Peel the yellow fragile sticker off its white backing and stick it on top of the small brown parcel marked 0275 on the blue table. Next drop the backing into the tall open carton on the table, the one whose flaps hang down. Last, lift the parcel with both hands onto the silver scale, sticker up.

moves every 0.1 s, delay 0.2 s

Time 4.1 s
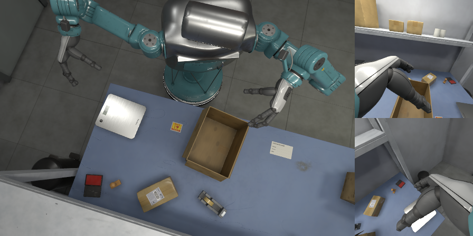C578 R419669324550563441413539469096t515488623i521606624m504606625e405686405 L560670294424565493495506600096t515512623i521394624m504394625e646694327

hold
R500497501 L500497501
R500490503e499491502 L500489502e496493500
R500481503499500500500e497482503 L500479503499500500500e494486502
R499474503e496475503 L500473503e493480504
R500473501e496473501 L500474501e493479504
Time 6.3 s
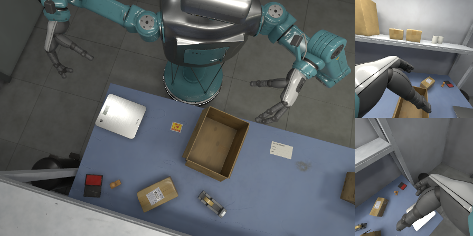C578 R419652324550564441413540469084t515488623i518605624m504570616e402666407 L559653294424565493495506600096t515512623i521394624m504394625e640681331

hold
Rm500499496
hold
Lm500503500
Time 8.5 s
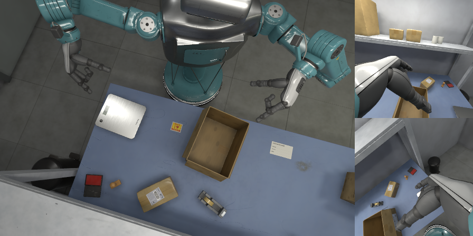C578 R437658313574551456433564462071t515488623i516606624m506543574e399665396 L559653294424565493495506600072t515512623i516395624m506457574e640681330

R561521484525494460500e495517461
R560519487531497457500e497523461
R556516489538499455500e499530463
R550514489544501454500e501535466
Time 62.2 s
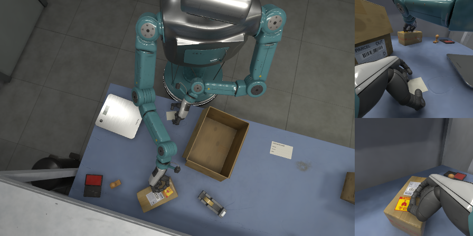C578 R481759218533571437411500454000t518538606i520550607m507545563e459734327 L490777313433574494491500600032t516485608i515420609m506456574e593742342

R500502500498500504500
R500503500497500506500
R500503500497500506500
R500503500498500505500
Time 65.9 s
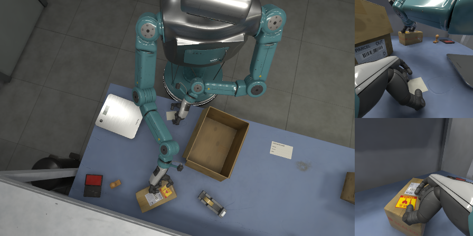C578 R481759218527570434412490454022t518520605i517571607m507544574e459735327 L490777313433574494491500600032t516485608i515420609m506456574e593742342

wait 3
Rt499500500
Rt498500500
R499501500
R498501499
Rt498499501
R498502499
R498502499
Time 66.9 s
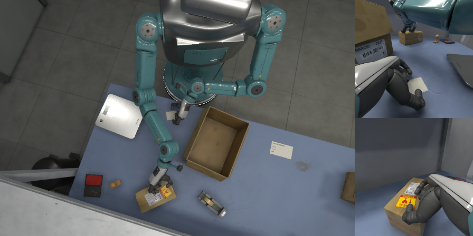C578 R480759218527570434412490454022t519520606i517571607m507544574e459735327 L490777313433574494491500600032t516485608i515420609m506456574e593742342

R498502499t498500501
R498502499
Rt497501500
Rt497501500
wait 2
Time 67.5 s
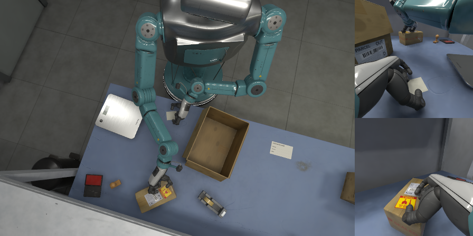C578 R480759218527570434412490454022t518519606i517571607m507544574e459735327 L490777313433574494491500600032t516485608i515420609m506456574e593742342

R499499500t497501500
R499497499501500500500
R503496495503497496500
R508496492505494492500
R511498490503494494500t501501500
R511502492t501502500
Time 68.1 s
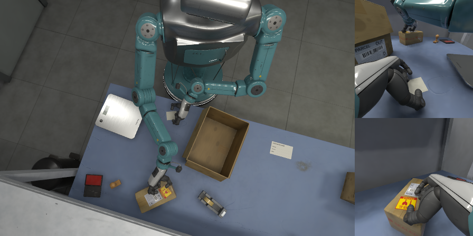C578 R480758217529571436412493452022t515520606i517571607m507544574e459734326 L490777313433574494491500600032t516485608i515420609m506456574e593742342

R508503495t501503500
hold
hold
hold
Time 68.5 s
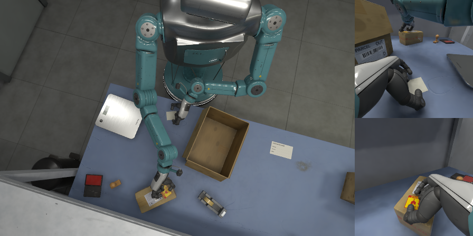C578 R485759214536571440415499448020t516522606i517571607m507544574e461732324 L490777313433574494491500600032t516485608i515420609m506456574e593742342

R501501500500500499500
R501502500
R501503501501500499500
R501503501
R501503500
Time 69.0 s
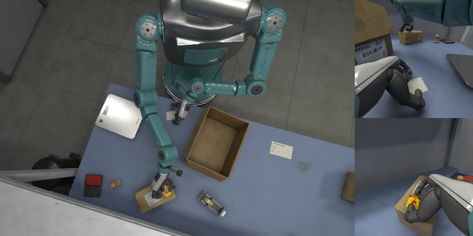C578 R485759214537571440415500448019t516523606i517571607m507544574e461732324 L490777313433574494491500600032t516485608i515420609m506456574e593742342

R500504500
R500504500
Ri500500501
Ri500499500
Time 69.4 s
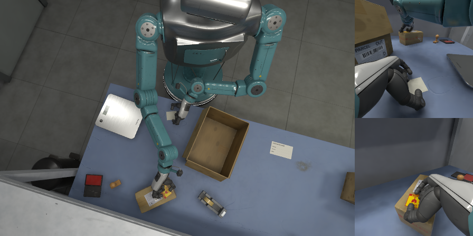C578 R485760214537571440415500448018t517524606i517571607m507544574e462732324 L490777313433574494491500600032t516485608i515420609m506456574e593742342

Rt500502499i500497499m500500498
Rt500503499i500496499m500500497
Rt500502500i500498500m500500497
R500500500i500500501m500500497
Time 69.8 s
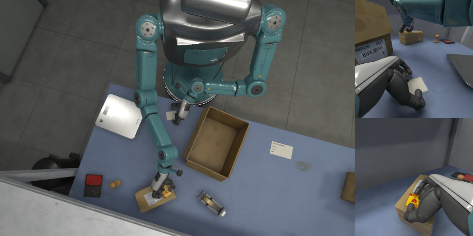C578 R485760214537571440415500448017t517524606i517570607m507544573e462732324 L490777313433574494491500600032t516485608i515420609m506456574e593742342

R500496500m500500497
R500486500t500499500i500501501m500500498
R499477499500498502500t500497501i500502501m500500505
R498480496499494507500t500497500
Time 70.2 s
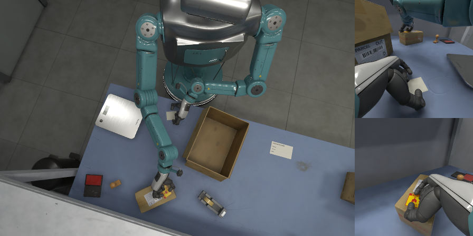C578 R485760214537571440415500448015t517526606i517568607m507544569e462732324 L490777313433574494491500600032t516485608i515420609m506456574e593742342

R498489495499492509500
R499497497500495506500
hold
R500500500
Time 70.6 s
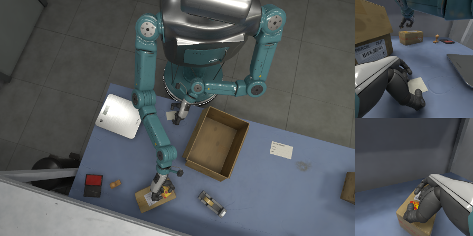C578 R485752213536574442419494442018t517523606i517570608m507544574e459729322 L490777313433574494491500600032t516485608i515420609m506456574e593742342

Lt501496499i501504499
Lt501495499i501505499
hold
Lt500497499i500505499
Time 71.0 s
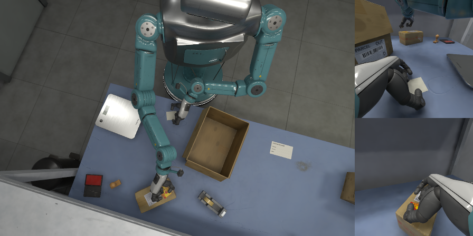C578 R484752213535574443420492441018t517523606i517570608m507544574e459729322 L490777313433574494491500600029t516484608i516423608m506456574e593742342

Lt500500499i500502499
Li500501500
L500501500
L500502500t499500500i500501500m500500499
L500504500t500498500m501500500
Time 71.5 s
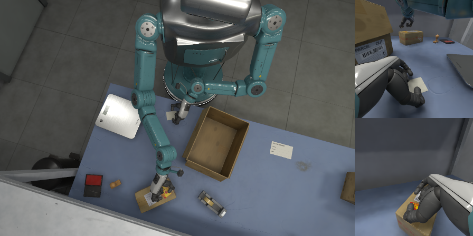C578 R484752213535574443420492441018t517523606i517570608m507544574e459729322 L490777313433574494491500600024t517481606i517427607m506456574e593742342

L500504500t500499500m500500499
L500504500t500501500m500500501
L500504500t500501500m499500500
L500504500t500499500i500501500m500500499
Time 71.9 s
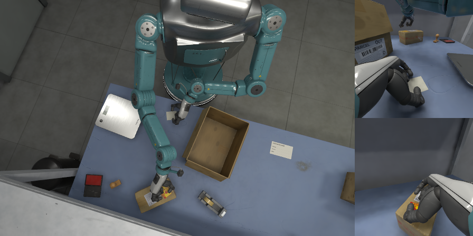C578 R484752213535574443420492441018t517523606i517570608m507544574e459729322 L490779313433574494491500600023t516480606i517428607m506456574e593743342

L500503500t500499500m500500497
L500503500i500501500
L500504500t501499500i500499500m500500501
L500503500i500499500
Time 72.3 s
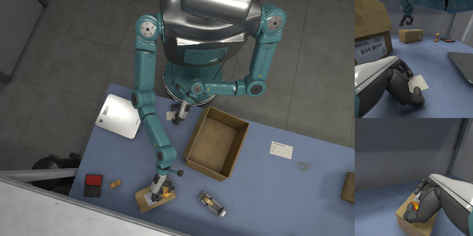C578 R484752213535574443420492441018t517523606i517570608m507544574e459729322 L490780313433574494491500600022t516480606i517429607m506456573e593743343

L500502500t500499500m500500502
Lm500500501
hold
hold
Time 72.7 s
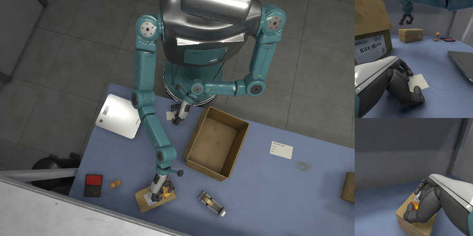C578 R484752213535574443420492441018t517523606i517570608m507544574e459729322 L490781313433574494491500600022t517479606i517428607m506456574e593743343

R499500498500497504500 L499498500t500501500i500499500
R498499496500493507500 L498496501t498508502i499493501
R497499495500490510500 L498495501t499508502i499493502
R496500494500489513500 L499496500
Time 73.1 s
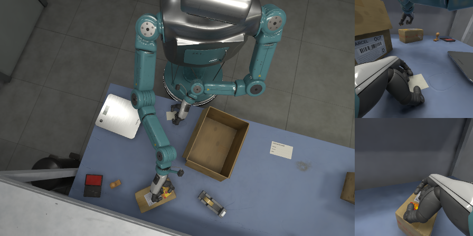C578 R484752212534575444422489438018t517523606i517570608m507544574e459729322 L490781313433574494491500600022t517479606i517427607m506456574e593743343

R497500493500488514500 Lt500502501
R497499493500487514500
R496499494500487514500
R496499494500487514500
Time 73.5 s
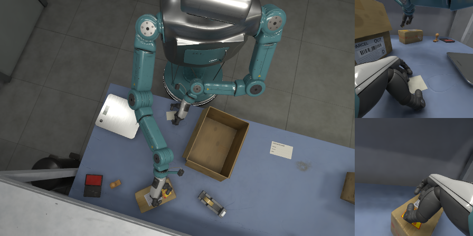C578 R483752210528581449436476427018t517523606i517570608m507544574e457726320 L489780313433574494491500600033t516486609i516421609m506456574e592743343

R497499493500487513500
R497499493500488513500 L500501500
R498499494499488513500 L500502500
R498499494499487514500 L500503500
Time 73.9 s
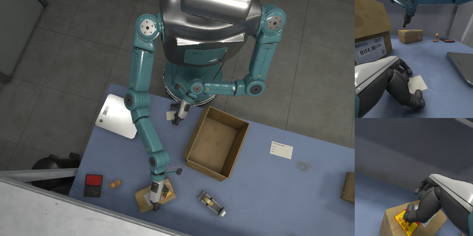C578 R481752207521586454457466416018t517523606i517570608m507544574e454722318 L489780313433574494491500600033t516486609i516421609m506456574e592743343

R497500494500487514500 L500504500
R497499493500487514500 L500504500
R497500494500488513500 L500503501
R497500495500489511500 L500503500
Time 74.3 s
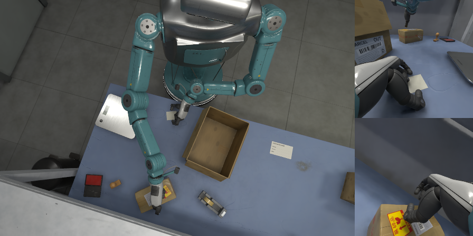C578 R479752205511590457481459411018t517523606i517570608m507544574e453718316 L489781313433574494491500600033t516486609i516421609m506456574e592744343

R498500496500492509500 L500504500
R499500497500494507500 Lt499500500
R500500498
R500500499500499501500 L500504500
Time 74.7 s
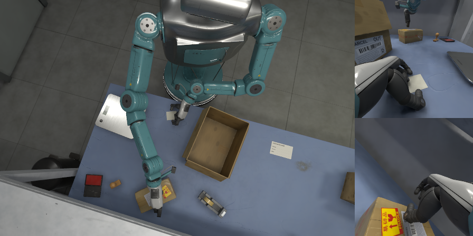C578 R478752203503591458501458409018t517523606i517570608m507544574e453714314 L489781313433574494492500600032t516486608i516421609m506456574e592744344

Li499499500
hold
hold
Lt500495498i501505499
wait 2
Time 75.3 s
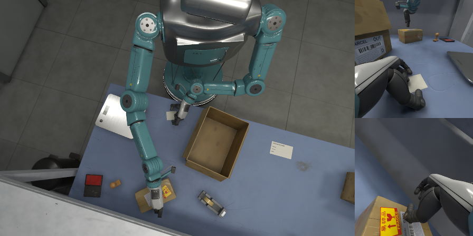C578 R478752202501591458503458409018t517523606i517570608m507544574e453713313 L489781313433574494492500600032t516486608i516421608m506456574e592744344

L500503501i499500500
Li499501500m500500499
L501504501m500500498
L501504500i500502500m500500497
hold
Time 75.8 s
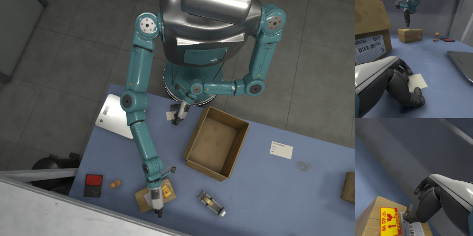C578 R478752202502591458503458409018t517523606i517570608m507544574e453713313 L489781313433574494492500600027t517482606i516424607m506456574e592744344

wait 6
Rt503502502i499504502m500500501
Rt525515503i499518508m499499515
Rt544535496i501544506m497529546
Rt545552482i504562490m497581544
Rt522559469i507548485m499601513
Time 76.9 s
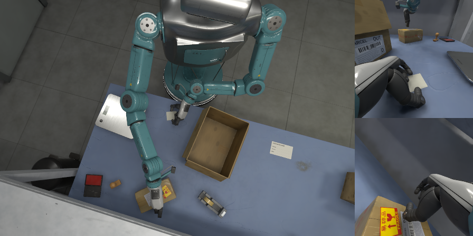C578 R478752202501591458503458409018t525526609i516576612m506543578e453713313 L489782313433574494492500600027t517482606i517424607m506456571e592744344

Rt495550470i509524487m501575485
Rt487531479i507508493
Rt495511490i503501499m500508493
Rt497502499i500484509m500492505
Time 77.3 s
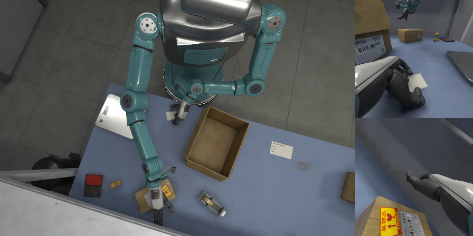C578 R478752202501591458503458409032t569591582i523638603m504639614e453713313 L489782313433574494492500600027t517482606i517424607m506456571e592744344

Rt502497503i498461512m500468513
Rt502495505i497452504m500453506
Rt502495506i498461495m500454496
Rt503495504i499480494m500471493
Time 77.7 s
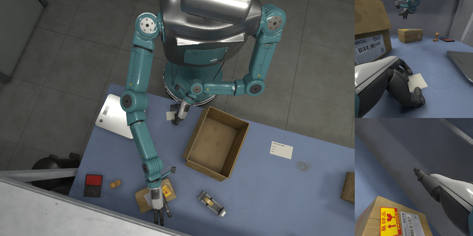C578 R478752202502591458503458409010t560602574i525620611m504634615e453713313 L489782313433574494492500600027t517482606i517424607m506456571e592744344

Rt502497502
Ri500497498m500494498
hold
R499502499 L501503500
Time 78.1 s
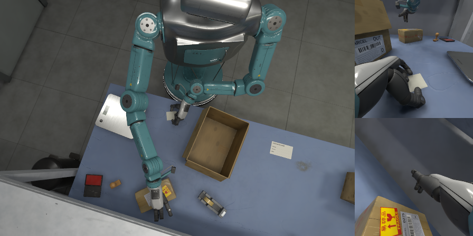C578 R478752202501591458503458409000t564596579i523582606m504587613e453713313 L489782313433574494492500600027t517482606i517424607m506456571e592744344

R498505499 L501500500
R497507499 L501495500
R495509499501500500500 L500488500
R494510499 L500481500
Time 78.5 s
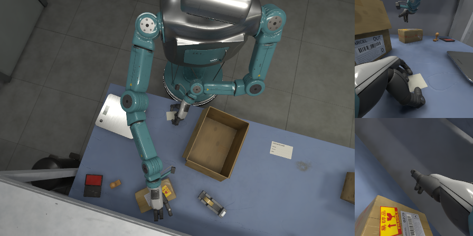C578 R478753202501591458503458409000t564596580i523581605m504584611e453713313 L489781313433574494492500600027t517482606i516424607m506456571e592744344

R494511499 L500474500e499494492
R495512499 L500465500500499500500e498491488
R495512499501499500500 L499455500e495489486
R495511499 L499449500500499500500e492487486
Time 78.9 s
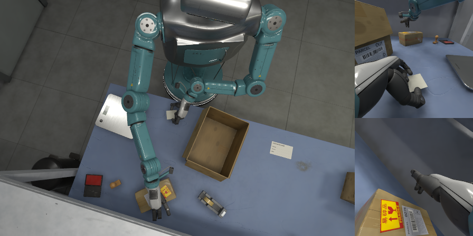C578 R475757202502591458503458409000t564596580i523581605m504584611e455713313 L490774313433574494491500600027t517482606i516424608m506456571e592743342

R495509499 L500447500500499500500e489486485
R496507500 L500447500500499500500e487485484
R497507500 L500447500500499500500e485482482
R497504499 L504448497500498500500e490469474
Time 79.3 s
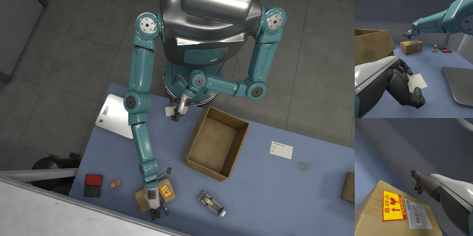C578 R473761201502591459504459409000t564596580i523581605m504584611e457713312 L490754313433574493490500599027t517482606i516424608m506456571e589737336

L509449493e498458468
R500500500 L517454486500498500500e507463474
L526463480500498500500e517475484
L533473475500497500500e528485492
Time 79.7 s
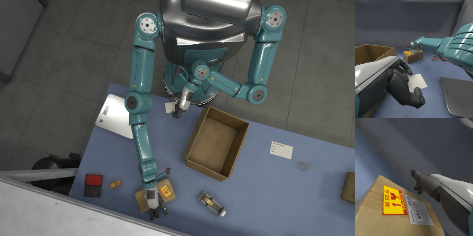C578 R472763201502591459504459409000t564596580i523581605m504584611e458713312 L491731312433574492488500599027t517482606i516424608m506456571e586725326

L538484471e536491497
L541493468500498500500e541496502
L542499467500497500500e542500507
L542501468500497500500e539504512
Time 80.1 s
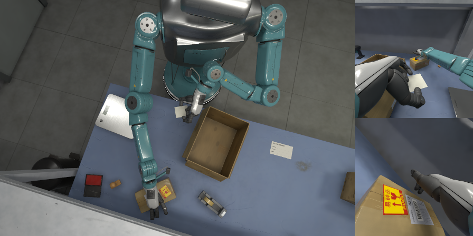C578 R472763201502591459504459409000t564596580i523581605m504584611e458713312 L504719302434574489484500599027t517482606i516424608m506456571e596717321

L542502469500497500500
L542503468500497500500
L542502468500498500500
L541505470500498500500
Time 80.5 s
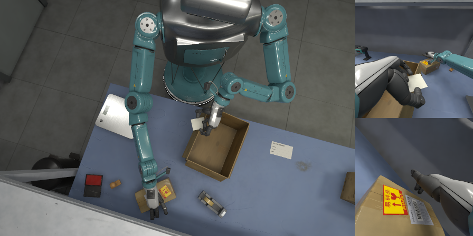C578 R472763201502591459504459409000t564596580i523581605m504584611e458713312 L522719288434574487480500598027t517482606i516424608m506456571e613718325

L537510472500497500500
L528515478
L516519487e513503510
L507517495
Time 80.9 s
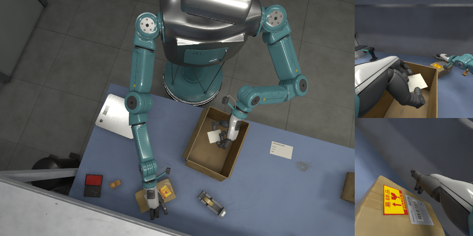C578 R472763201502591459504459409000t564596580i523581605m504584611e458713312 L539721275435574485477500597027t517482606i516424608m506456571e626717331

hold
L500502500
hold
hold
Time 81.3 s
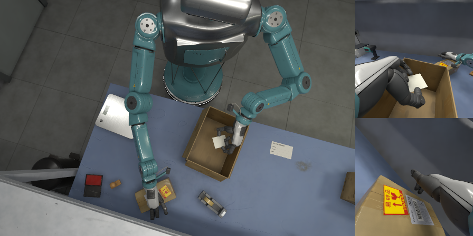C578 R472763201502591459504459409000t564596580i523581605m504584611e458713312 L543728271435574485477500597027t517482606i516424608m506456571e630719334

Lm500500499
Li500501500m500500499
Lt500501500i500499500m500500501
Lt499502500i500498500m500500501
Li500497500
Lt499507508i499493508m500500501
Lm500500502
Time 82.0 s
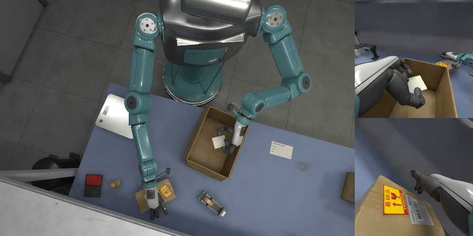C578 R472763201502591459504459409000t564596580i523581605m504584611e458713312 L543727271435574484476500597028t516482606i516423608m506456571e630719334

Lm500500502
Lm500500502
Lt500501500
hold
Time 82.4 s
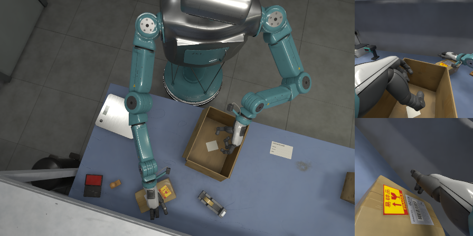C578 R472763201502591459504459409000t564596580i523581605m504584611e458713312 L543727271435574484476500597038t515489614i515416616m506456574e630719334

hold
R500508501 L499495502
R500515502 L498489504
R500515503 L497483507
R499510504 L497481508
R499506506 L496479509
